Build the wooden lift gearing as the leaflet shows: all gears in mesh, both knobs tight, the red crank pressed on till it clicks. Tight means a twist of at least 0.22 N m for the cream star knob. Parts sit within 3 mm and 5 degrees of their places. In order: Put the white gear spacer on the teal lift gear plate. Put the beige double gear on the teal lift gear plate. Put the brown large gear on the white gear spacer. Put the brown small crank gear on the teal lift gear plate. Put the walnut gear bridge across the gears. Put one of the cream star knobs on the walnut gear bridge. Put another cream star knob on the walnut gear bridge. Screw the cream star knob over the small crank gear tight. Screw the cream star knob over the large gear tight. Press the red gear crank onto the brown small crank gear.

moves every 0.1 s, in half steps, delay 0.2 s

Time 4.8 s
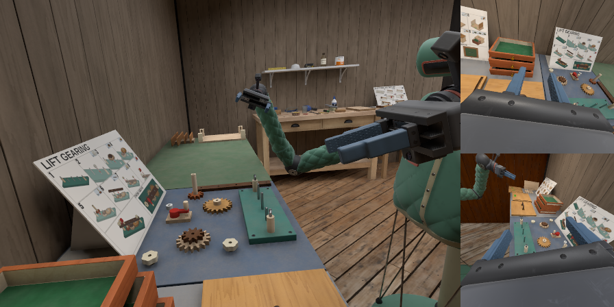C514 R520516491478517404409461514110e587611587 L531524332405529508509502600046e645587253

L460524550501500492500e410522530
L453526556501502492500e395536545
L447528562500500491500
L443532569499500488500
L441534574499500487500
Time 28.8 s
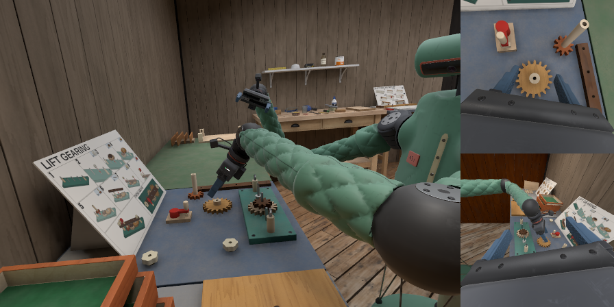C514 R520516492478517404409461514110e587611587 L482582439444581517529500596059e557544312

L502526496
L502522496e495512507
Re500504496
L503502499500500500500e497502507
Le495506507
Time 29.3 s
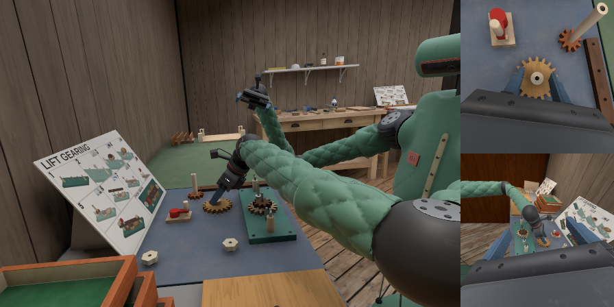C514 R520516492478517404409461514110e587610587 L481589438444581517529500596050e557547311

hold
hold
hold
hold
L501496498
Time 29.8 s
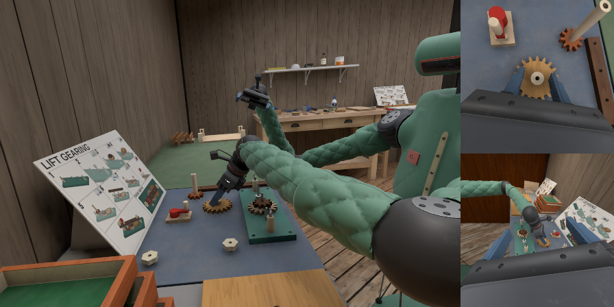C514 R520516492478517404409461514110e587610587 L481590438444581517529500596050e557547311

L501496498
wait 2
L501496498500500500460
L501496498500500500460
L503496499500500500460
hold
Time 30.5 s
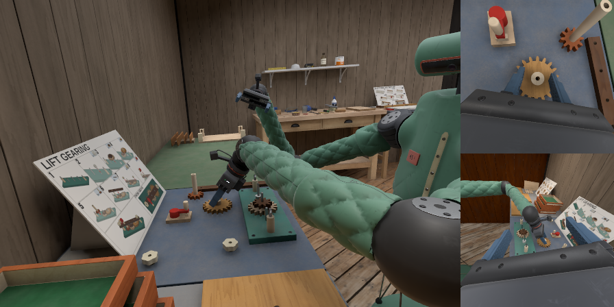C514 R520516492478517404409461514110e587610587 L481590438444581517529500596050e557547311

hold
L501498498500500500469
hold
hold
L503496497
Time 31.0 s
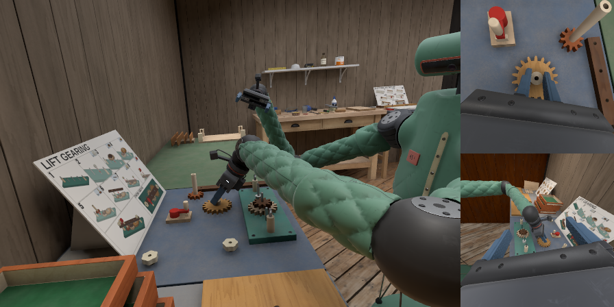C514 R520516492478517404409461514110e587610587 L481590438444581517529500596023e557547311

L503480497
L505462498
L518440499500502500500
L535426500500506500500
L561428501500510500500e512472483
L582442501500514500500e516476479
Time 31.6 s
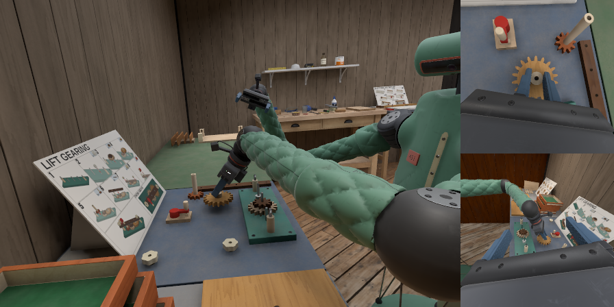C514 R520516492478517404409461514110e587610587 L485578438444581518531500595023e558542310

L596452501500518500500e519480476
L600460502500520500500e519484476
L593468502501518498500
L583478504501514498500
L554500502500510500500
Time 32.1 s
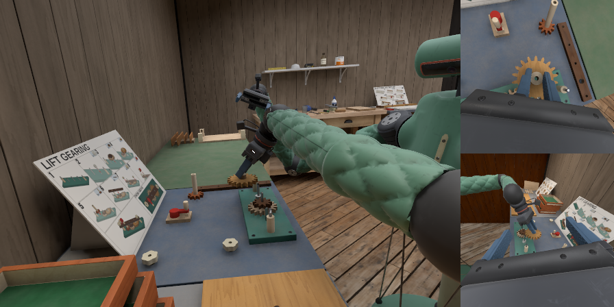C514 R520516492478517404409461514110e586611587 L509566439447581526545500589023e564535303

L528518501
L510520498
L505510498
L503502499
L503500499
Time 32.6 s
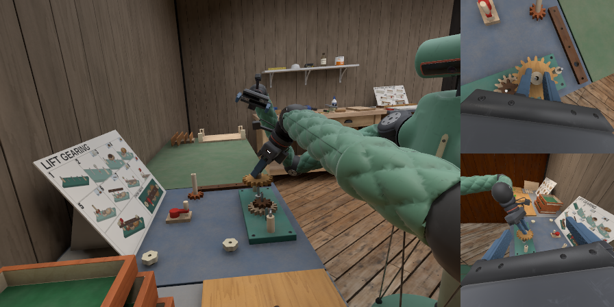C514 R520517492478517404409461514110e586611587 L516569440449581529549500587023e565537301

hold
hold
hold
L503500499500502500500
L503502499500504500500
L503504499500504500500
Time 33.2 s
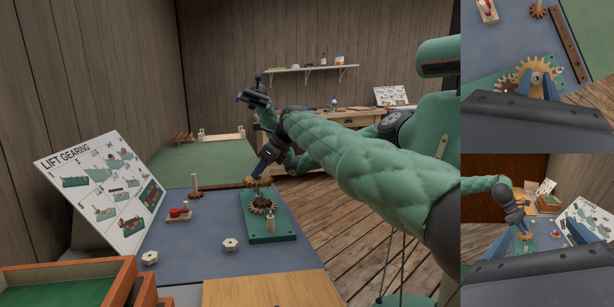C514 R520516492478517404409461514110e586611587 L516570440449581529550500587023e565537301

L503504499500504500500
L503506499
L503508499
L503512499
L501518498
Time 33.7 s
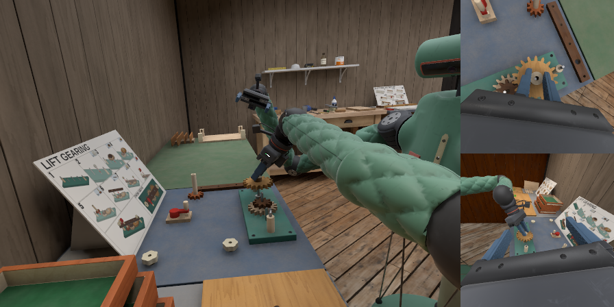C514 R520516492478517404409461514110e586611587 L516572440450581530552500585023e565539301

L501524498e497514501
L503528499
L503524499
L502518496
L501514498
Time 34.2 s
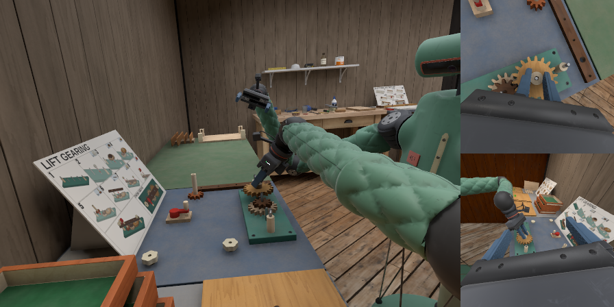C514 R520516492478517404409461514110e587611587 L516579440450581530552500586023e565542300

L503512499
L503506499
hold
hold
L501502498501500498515
hold
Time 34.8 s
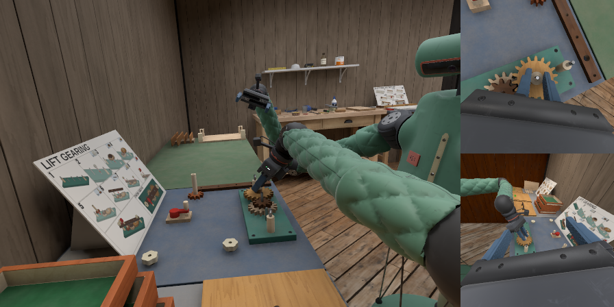C514 R520516492478517404409461514110e587611587 L516581440449581530552501586023e565544300

hold
L503498499
hold
hold
hold
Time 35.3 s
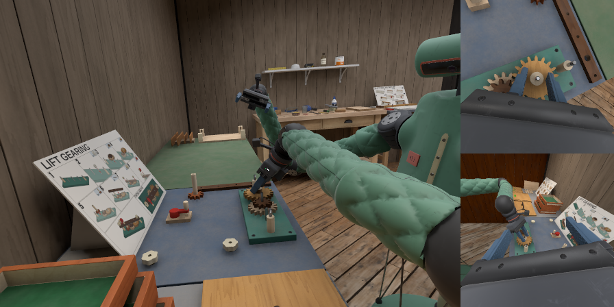C514 R520517492478517404409461514110e587611587 L516582440450581530552500586038e565544300

hold
hold
hold
L503498497
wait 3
L497484501500500500504
L488470503
L467468511499498502500
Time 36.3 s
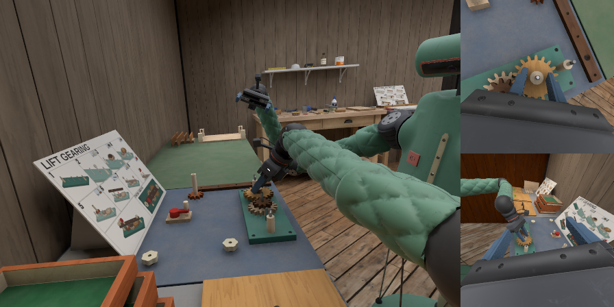C514 R520516492478517404409461514110e587611587 L516581440450581530552500586038e565544300

L446474522501494503500e476492535
L428478529502492501500e469490550
L417476533500492500500
L415476534500492500500
L415474534501492503500
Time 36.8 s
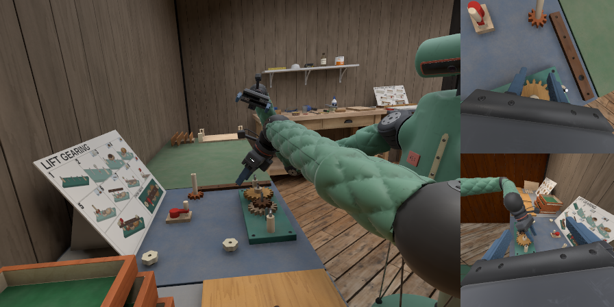C514 R520517492478517404409461514110e586611587 L500575447448581528548500588042e559540310

L416476533501492503500e467494564
L414476532501492503500
L416474533501492503500
L415474534501490503500
L423476531501492503500
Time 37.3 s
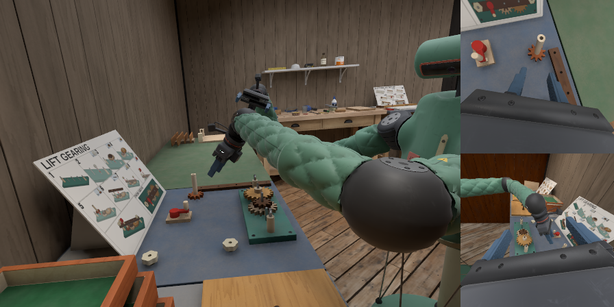C514 R520516492478517404409461514110e586611587 L476569456446581524541500591042e551537326

L437482524501494503500
L459494514
L476502509500496500500
L490504502500498500500
hold
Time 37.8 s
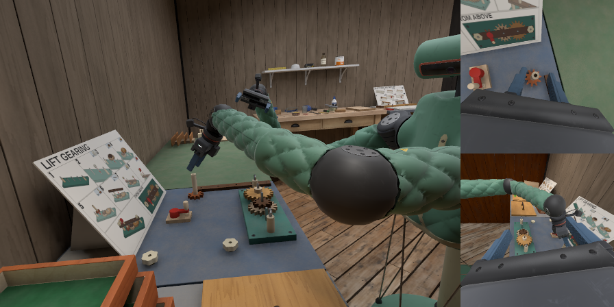C514 R520516492478517404409461514110e586611587 L461567462445581521536500593042e546537338

hold
hold
L500510496e498506505
L498524495e497518503
L501536494e494530504
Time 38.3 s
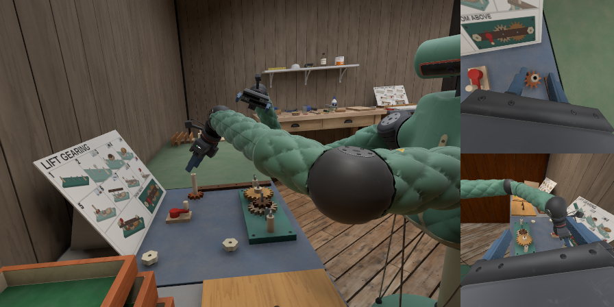C514 R520516492478517404409461514110e586611587 L460569463444580521536500593042e546537338

L502542496e495530507
L503546497
L503542499
L501532498
L503528499
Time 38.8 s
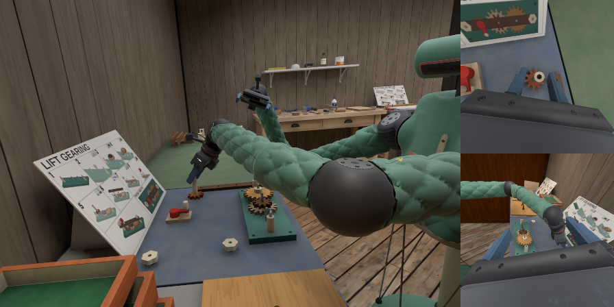C514 R520516492478517404409461514110e586611587 L460580462444580521536500593042e546542337

L503516497
hold
hold
hold
hold
L503496499500500500460
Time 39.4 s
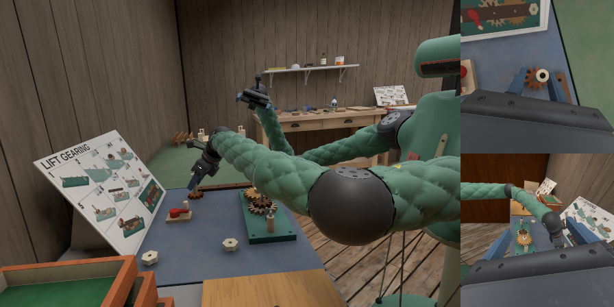C514 R520516492478517404409461514110e586611587 L460584462444580521536500593042e546545337

L503496499502500501460
L503496499502500501460
hold
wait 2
L501498498500500500468
hold
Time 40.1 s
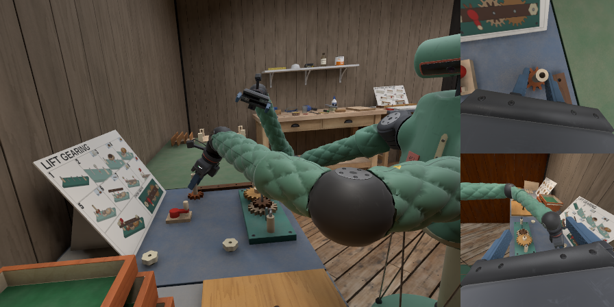C514 R520516492478517404409461514110e586611587 L460584462444580522536500593016e546545336

L503494497
L509484491
L519474482499498502500
L539470462500494500500
L558472443500492500500
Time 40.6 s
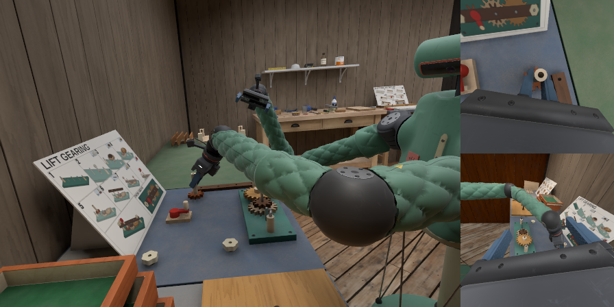C514 R520517492478517404409461514110e586611587 L461582460444580521535500594016e546544334

L571474429500492500500
L577474425500492500500e533486431
L578472423501490498500
L579470421499490497500
L579474421499490497500
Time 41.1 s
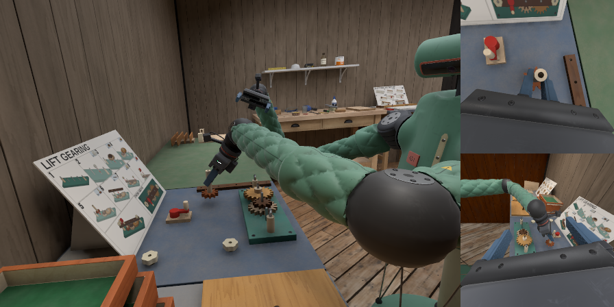C514 R520516492478517404409461514110e587611587 L479575443442579517528500596016e555539316

L578472423498490499500
L579472421500490500500
L578472423501490498500e550488437
L578474423501492498500
L578474423498492499500
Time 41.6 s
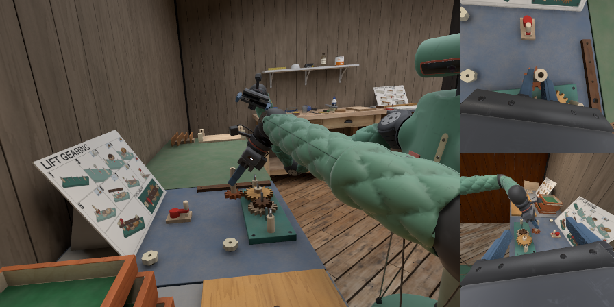C514 R520516492478517404409461514110e587611587 L500568422441580512519500598016e569536296

L574476428498490499500
L565484437499492497500
L542504459501494498500
L520520478
L507520494e502510496
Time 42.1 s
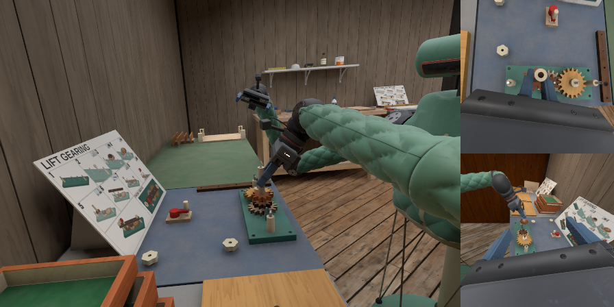C514 R520516491478517404409461514110e587611587 L517565406440580508512500599016e582536282

L503510499
L503502499
L503502497
hold
hold
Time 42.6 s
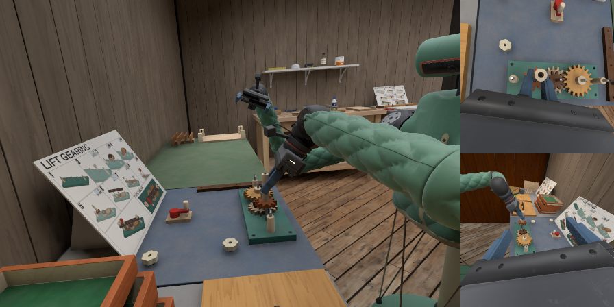C514 R520516491478517404409461514110e587611587 L518568405441580507512500599016e583537280

hold
hold
L502496501
hold
L502496501
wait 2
L504500502500502500500
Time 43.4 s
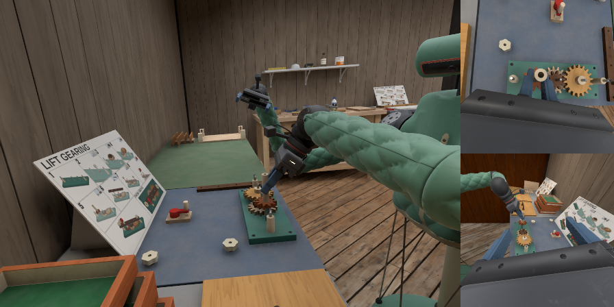C514 R520516491478517404409461514110e587611587 L518568405441580507512500599016e583537281

L504504502500504500500
L502506501
L502508501500502500500
L502510501
L503514499
L502524501
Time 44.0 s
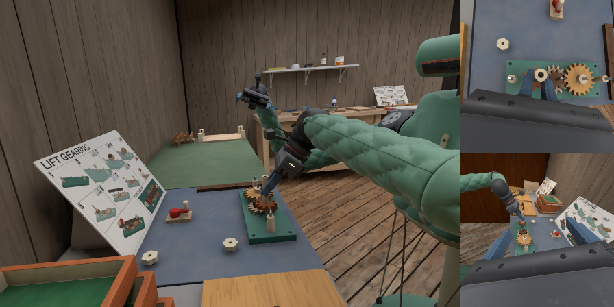C514 R520516491478517404409461514110e587611587 L518570405441580508514500599016e583538280

L502530501
L502528501
L502520501
L502516501e497508501
L502516501
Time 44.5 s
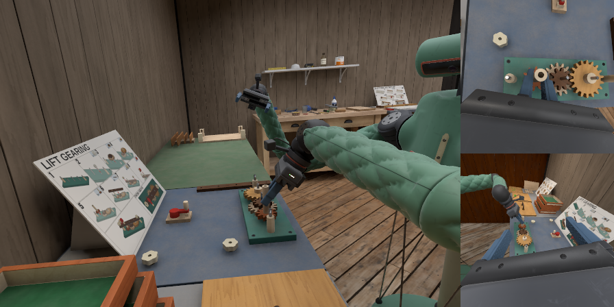C514 R520516491478517404409461514110e587611587 L518578405441580508514500599016e583542280

hold
hold
hold
L502498501500500500515
hold
hold
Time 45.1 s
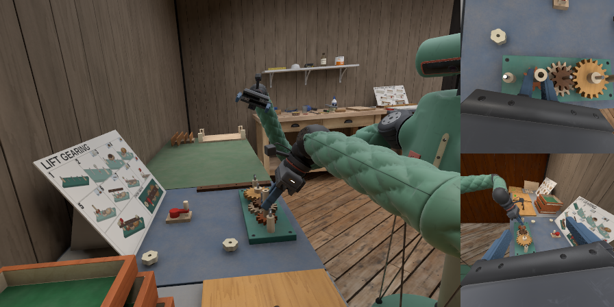C514 R520516491478517404409461514110e587611587 L518580405441580508514500599016e583542280

hold
hold
hold
R507496514 L503478499500500500517
R512498532 L502456501
R519498550 L500434511
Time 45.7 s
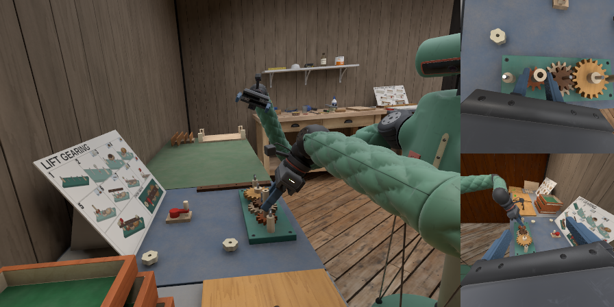C514 R520516493478517404409461514110e587611588 L518579405441580508514500599048e583542280

R522498564 L494420524500498500500e476460529
R523496571 L484422550501496498500
R523498567 L476442575499494497500
R518498554 L468472593500492496500
R512498536 L466498601500492496500e419486604
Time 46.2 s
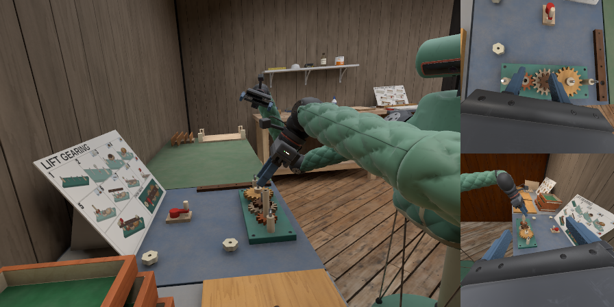C514 R526516509478517404409461514110e596612596 L515561416442581507511500599048e574532291

R509496515 L466516601500492496500e424492607
L469520595500492496500
R504496495 L469524594502492496500
L469524595501492498500
L469524600501494498500
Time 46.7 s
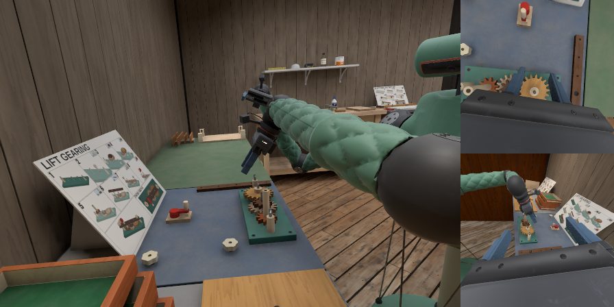C514 R527517514478517404409461514110e599612598 L505565443446584502503500600048e555529318

L469522600500494496500e454508613
L468524597500492496500
L470526594502492496500
L477538577501494498500
L481550557501496498500
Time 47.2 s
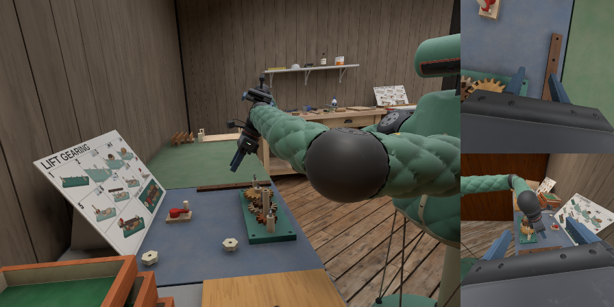C514 R527517514478517404409461514110e599612598 L495573470449586498496500600048e544531347

L490548528
L499538508
L502520501
hold
hold
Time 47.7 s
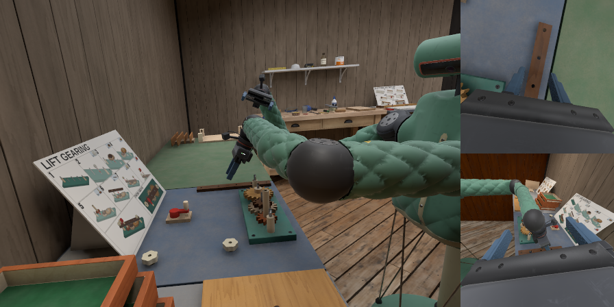C514 R527516514478517404409461514110e599612598 L493584478450587497494500600048e541537356

hold
hold
hold
L502496496
R504494495 L502496495
R505492493
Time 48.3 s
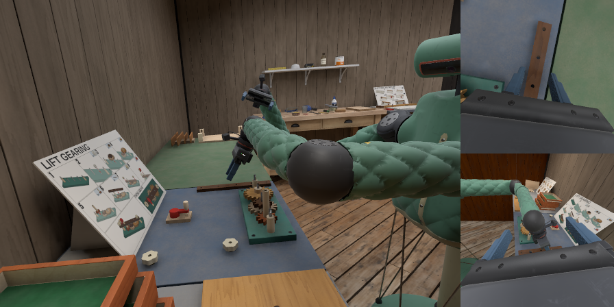C514 R527516514478517404409461514110e599612598 L492584478450587497494500600048e541538356

R504494495
hold
hold
L501508498500500500510
L502520496
L502528496
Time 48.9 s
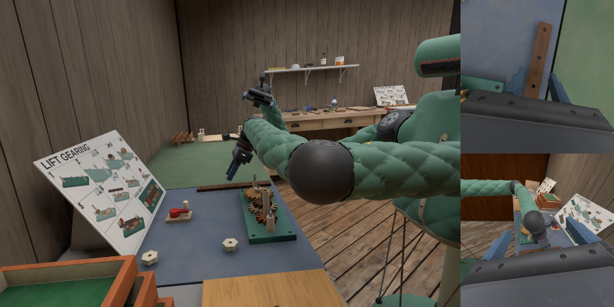C514 R527516514478517404409461514110e599611598 L493584478450587497494500600048e541538355

L502530496
L501524498
L501518498
hold
L503500497
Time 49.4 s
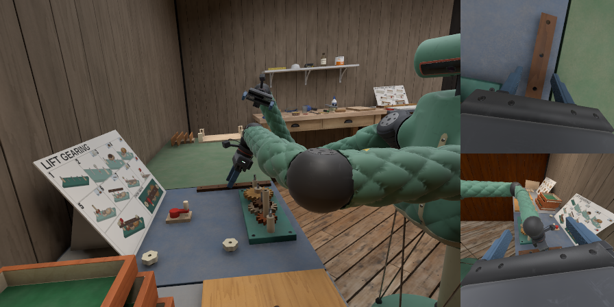C514 R527516514478517404409461514110e599611598 L492592478450587497494500600058e541542355

hold
hold
L501498498500500500460
L501498498500500500460
L503496499500500500460
L503496499500500500460e499498508
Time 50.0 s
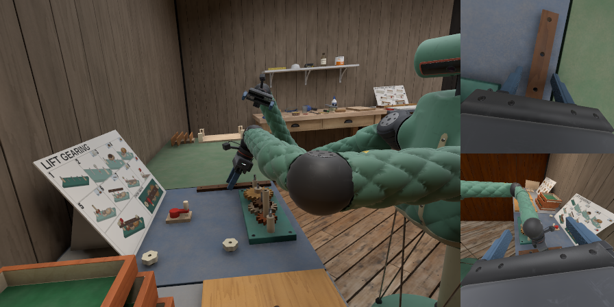C514 R527516514478517404409461514110e599611598 L492593478450587497494500600058e541543355

L503496499500500500465e499498508
Le498504510
L501494498
L501478498
L503458497
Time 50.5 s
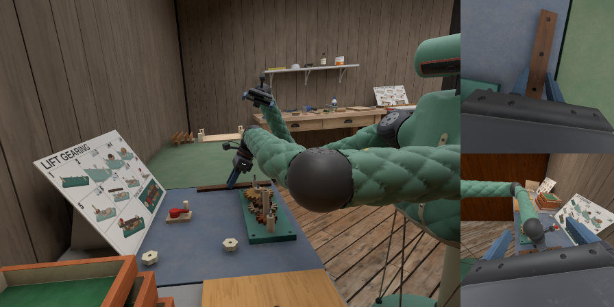C514 R527516514478517404409461514110e599611598 L492593478450587497494500600033e541541355

L505432493502504501500
L507416488500508500500
L512412477500518500500
L516418468500528500500
L520446461500534500500
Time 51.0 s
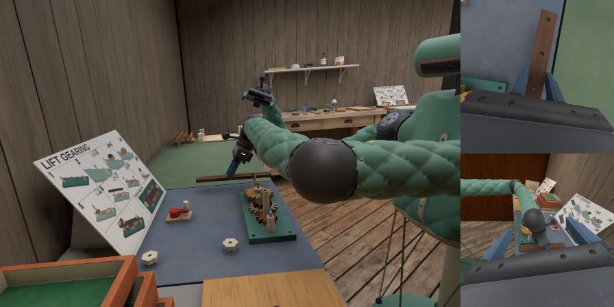C514 R527516514478517404409461514110e599611598 L493578476450587499499500600033e543533351

L520466459500538500500
L520482459500538500500
L520486459500538500500
L522488460500538500500
L522486460501536498500e521516442
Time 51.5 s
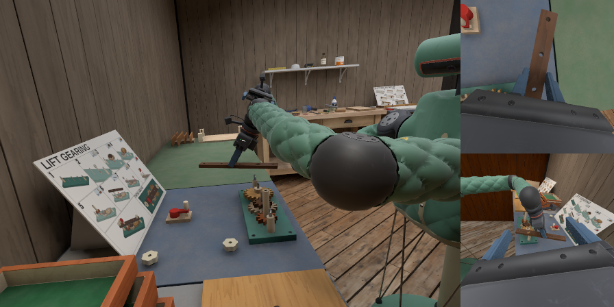C514 R527516514478517404409461514110e599611598 L498567466452587516532500595033e548533333

L522486460501536498500e522516444
L524488460500538500500e523518449
L523488458500538500500
L523486458500538500500
L523486458500538500500
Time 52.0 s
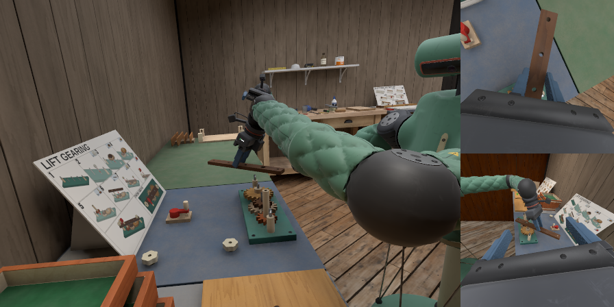C514 R527516514478517404409461514110e599612598 L504565456461587531563500578033e556536316

L523488458500536500500
L525488459501536498500
L526488457501538498500
L524486456500538500500
L524486456500538500500
